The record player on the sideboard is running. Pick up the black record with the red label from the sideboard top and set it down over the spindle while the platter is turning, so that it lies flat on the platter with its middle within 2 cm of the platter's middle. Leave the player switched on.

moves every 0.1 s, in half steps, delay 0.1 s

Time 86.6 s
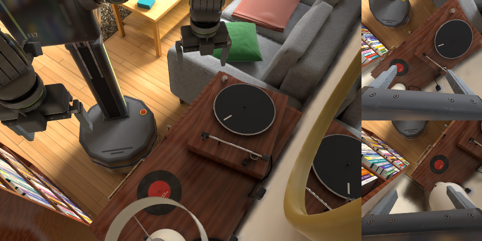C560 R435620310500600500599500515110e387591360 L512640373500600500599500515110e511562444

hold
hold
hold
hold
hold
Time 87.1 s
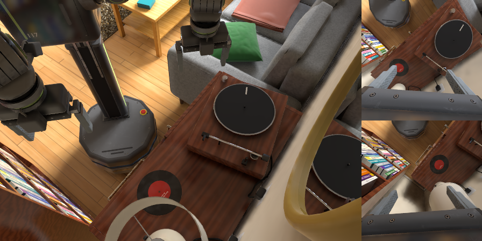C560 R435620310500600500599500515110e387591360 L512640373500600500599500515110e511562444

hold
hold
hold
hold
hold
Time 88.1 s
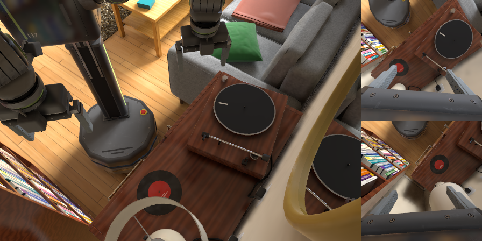C560 R435620310500600500599500515110e387591360 L512640373500600500599500515110e511562444

hold
hold
hold
hold
hold
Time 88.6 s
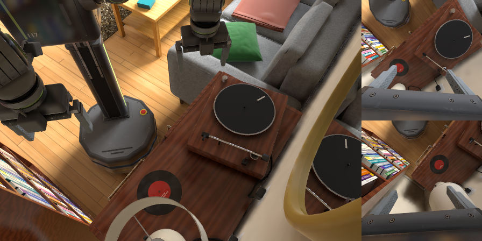C560 R435620310500600500599500515110e387591360 L512640373500600500599500515110e511562444

hold
hold
hold
hold
hold
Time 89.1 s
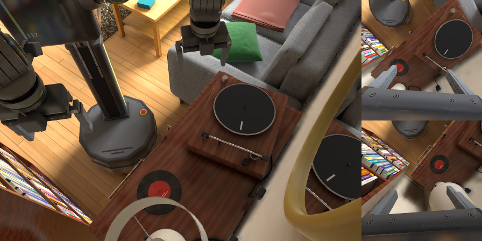C560 R435620310500600500599500515110e387591360 L512640373500600500599500515110e511562444

hold
hold
hold
hold
hold
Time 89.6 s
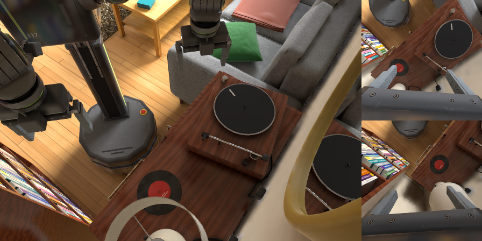C560 R435620310500600500599500515110e387591360 L512640373500600500599500515110e511562444

hold
hold
L496504502496498502460
L496512499494496505460
L496522495488492509460
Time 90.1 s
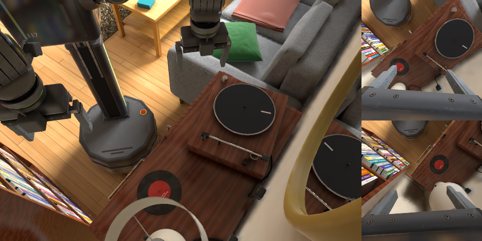C560 R435620310500600500599500515110e387591360 L512642372498600498599502516110e513565445

L494530491485490514500
L491540486481488518500
L489546482478486519460
L487550480477484520460
L486552479479484522460
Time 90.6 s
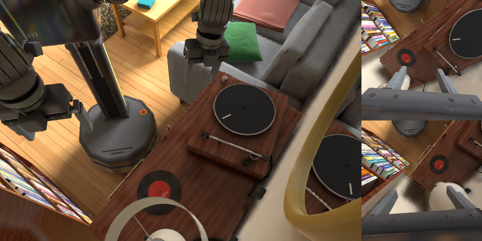C560 R435620310500600500599500515110e387591360 L510653367483596479594523526053e526586451

L485552476479484522467e520554507
L484550478479484522500
L486548479479482522500
L487550478479482522500
L486552475480482520500
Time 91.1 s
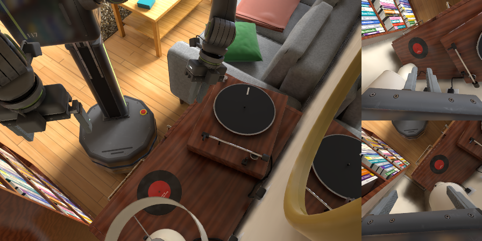C560 R434620310500600500599500515110e387591360 L507669359468584457581548533020e531607454

L486554472480480520500
L483558470481478518500
L478558466482476517500
L474560461484476518500
L474562458487474518500
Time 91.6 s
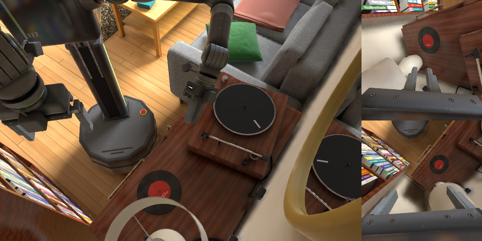C560 R435620310500600500599500515110e387591360 L502686349465569436563567539020e528646457

L474564455490472517500
L473566452491470516500
L470566450493468512500
L467566450496468512500
L468564449496468512500
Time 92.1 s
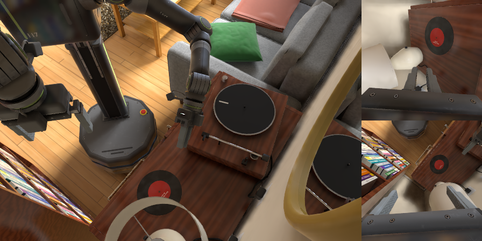C560 R435620310500600500599500515110e387591360 L495704335476559423539578548020e508681450

L470564450498468513500
L468564449499466512500
L468564449500466510500
L469560452500468510500
L468558453500468510500
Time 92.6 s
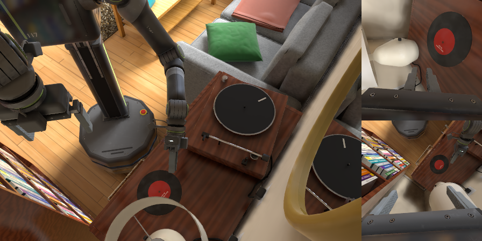C560 R435620310500600500599500515110e387591360 L487723320495556418513582555020e481700438

L471556456501470508500
L471550458501474506500
L475540466501478506500
L479532474499484504500
L483520482500490503500
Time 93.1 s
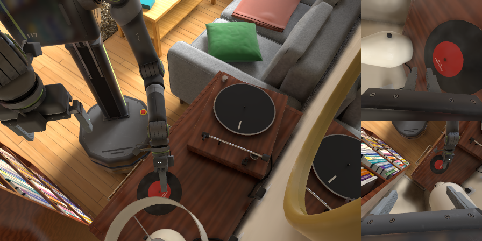C560 R435620310500600500599500515110e387591360 L479736309509557418495582557020e464704426

L487512490500492503500
L494504495
hold
hold
hold
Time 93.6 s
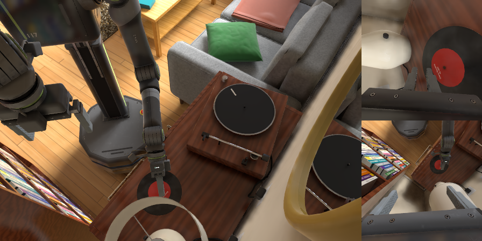C560 R435620311500600500599500515110e387591360 L478738307512557419492582557020e461704425

hold
L498496503
hold
L498496503
hold
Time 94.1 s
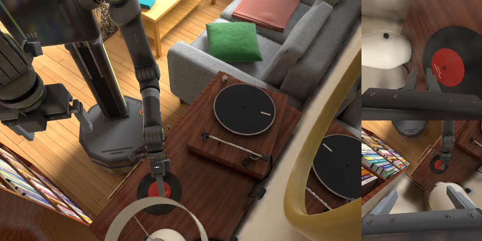C560 R435620311500600500599500515110e387591360 L478738307512557419492582557020e461704425

hold
L499498502
hold
hold
hold
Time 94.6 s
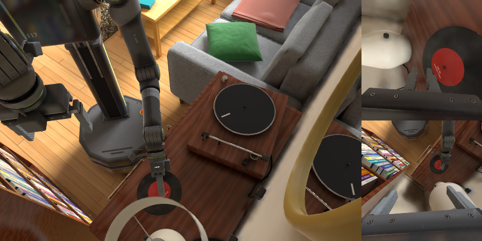C560 R435620311500600500599500515110e387591360 L478738307512557419492582557020e461704425

hold
hold
hold
hold
hold
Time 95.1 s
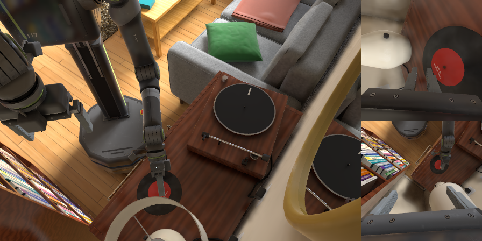C560 R435620311500600500599500515110e387591360 L478738307512557419492582557020e461704425

hold
hold
hold
hold
hold
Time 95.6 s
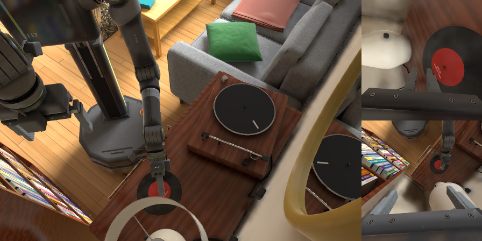C560 R435620311500600500599500515110e387591360 L478738307512557419492582557020e461704425

hold
hold
hold
hold
hold
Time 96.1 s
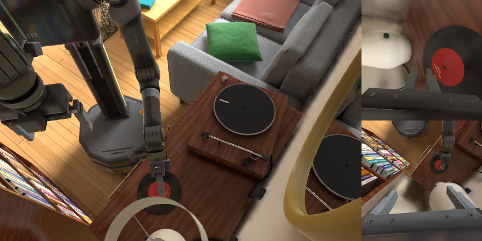C560 R435620311500600500599500515110e387591360 L478738307512557419492582557020e461704425

hold
hold
hold
hold
hold
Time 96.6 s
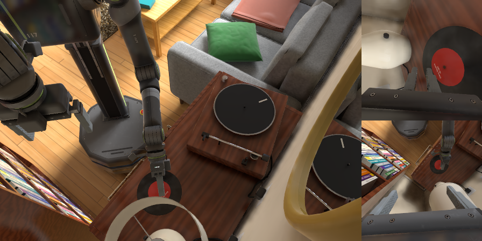C560 R435620311500600500599500515110e387591360 L478738307512557419492582557020e461704425

hold
hold
hold
hold
hold
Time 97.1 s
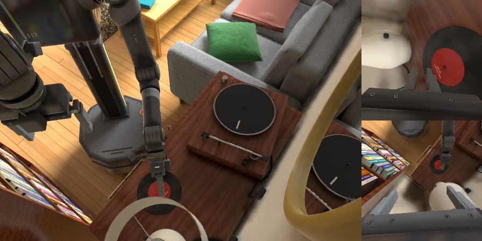C560 R435620311500600500599500515110e387591360 L478738307512557419492582557020e461704425

hold
hold
hold
hold
hold
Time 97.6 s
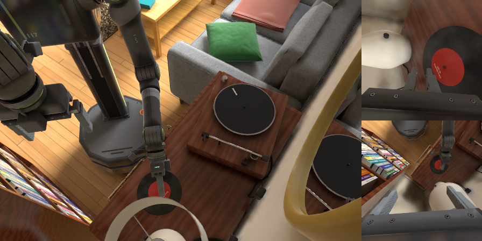C560 R435620311500600500599500515110e387591360 L478738307512557419492582557020e461704425

hold
hold
hold
hold
hold
